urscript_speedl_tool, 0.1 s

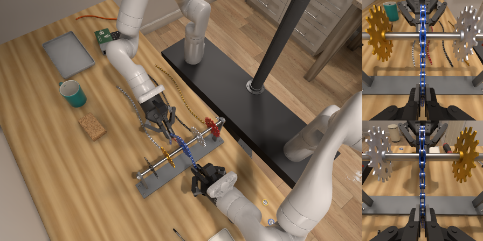R -27 766 335, 48 58 -66, -81 0 -59, 5. L 71 767 201, -48 57 67, 81 0 59, 5. Camera 908, 2 89 45, 100 -2 0

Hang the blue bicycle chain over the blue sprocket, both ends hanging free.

speedl(in_tool([0.027, -0.003, 0.092, 0.00, 0.00, 0.00]), a=5) # right
rq_move(255) # right
speedl(in_tool([0.032, 0.000, 0.098, 0.00, 0.00, 0.00]), a=5) # left
rq_move(255) # left
